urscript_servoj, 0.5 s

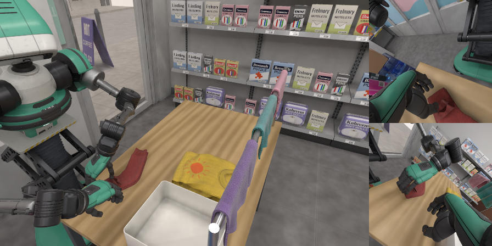R joints 80 42 -60 68 114 -83 -75, 585 -175 97, -1 17 -98, -9 98 17, 35, tips 15 22 124, 21 72 125, 4 72 125, -13 72 121, -27 75 110. L joints 76 11 -65 81 84 -89 -58, 467 -72 51, 8 15 -99, 53 83 17, 36, tips 15 -21 124, 21 -72 125, 4 -73 125, -13 -73 122, -28 -75 109. Torso joints 171. Base. Camera 1003 -428 666, -40 74 -55, 88 47 -2
servoj([1.3954, 0.7296, -1.0428, 1.1820, 1.9924, -1.4561, -1.3078]) # right
rq_move(162) # right
set_thumb([0.015, 0.022, 0.124]) # right
set_index([0.021, 0.072, 0.125]) # right
set_middle([0.004, 0.072, 0.125]) # right
set_ring([-0.013, 0.072, 0.121]) # right
set_little([-0.027, 0.075, 0.110]) # right
servoj([1.3264, 0.1833, -1.1393, 1.4103, 1.4664, -1.5613, -1.0184]) # left
rq_move(159) # left
set_thumb([0.015, -0.021, 0.124]) # left
set_index([0.021, -0.072, 0.125]) # left
set_middle([0.004, -0.073, 0.125]) # left
set_ring([-0.013, -0.073, 0.122]) # left
set_little([-0.028, -0.075, 0.109]) # left
set_torso([0.171])
set_base([0.000, 0.000, 0.0000])

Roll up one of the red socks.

servoj([1.3966, 0.7315, -1.0419, 1.1852, 1.9927, -1.4564, -1.3058]) # right
set_thumb([0.015, 0.021, 0.124]) # right
set_middle([0.004, 0.071, 0.125]) # right
set_little([-0.027, 0.075, 0.109]) # right
servoj([1.3232, 0.1851, -1.1897, 1.3999, 1.4506, -1.5252, -1.0249]) # left
set_base([0.000, 0.000, -0.0001])
